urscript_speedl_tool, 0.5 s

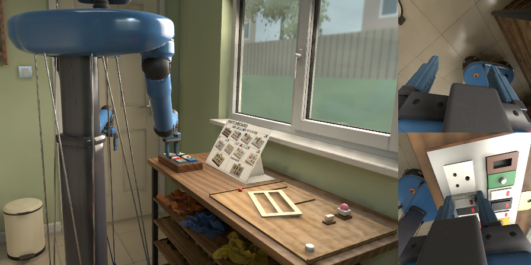R -152 480 1869, 0 100 1, 86 0 51, 44. L -544 472 1946, 0 100 0, 94 0 -34, 94. Base. Camera 548, 0 18 98, 100 -2 0

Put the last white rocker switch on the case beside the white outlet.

speedl(in_tool([0.000, 0.002, -0.004, 0.01, -0.01, 0.00]), a=5) # right
rq_move(104) # right
speedl(in_tool([0.000, 0.000, 0.000, 0.00, 0.00, 0.00]), a=5) # left
rq_move(0) # left
set_base([0.000, 0.000, 0.000])
